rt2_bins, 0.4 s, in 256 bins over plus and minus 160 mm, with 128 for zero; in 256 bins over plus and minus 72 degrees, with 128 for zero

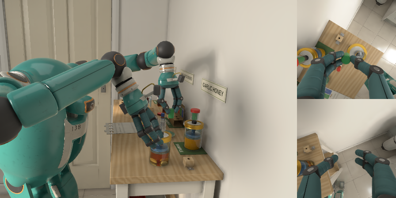R 514 -246 215, 56 0 -83, 0 -100 0, 42, tips 0 -30 146, 12 29 147, -12 29 146. L 517 36 219, 18 -16 -97, -67 -74 -1, 14, tips 0 16 145, 12 -14 146, -12 -15 147. Base. Camera 608 -835 466, -20 95 -23, 98 22 4

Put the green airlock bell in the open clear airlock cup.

0 128 128 128 128 128 128 170 128 128 128 128 128 128 128 128 128 104 104 136 127 127 150 255 128 128 128 128 128 128 128 129 127 128 128 128
